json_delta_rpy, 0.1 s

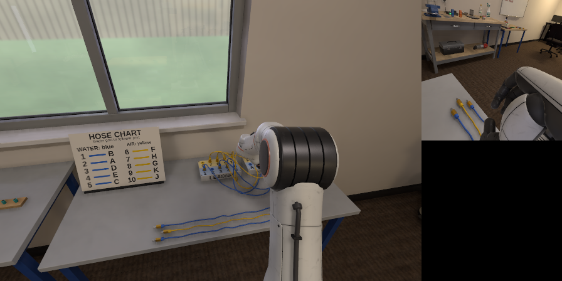R 523 -296 140, 16 -39 -91, -84 -53 8, 10, tips 25 44 154, 25 90 157, 9 61 105, -14 57 94, -31 55 85. Base. Camera 29 140 774, 82 -15 -56, -18 -98 0

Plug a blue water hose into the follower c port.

{"arm": {"position": {"x": -5.0, "y": -9.3, "z": -6.5}, "rotation": {"roll": -0.6, "pitch": -1.1, "yaw": -3.8}}}
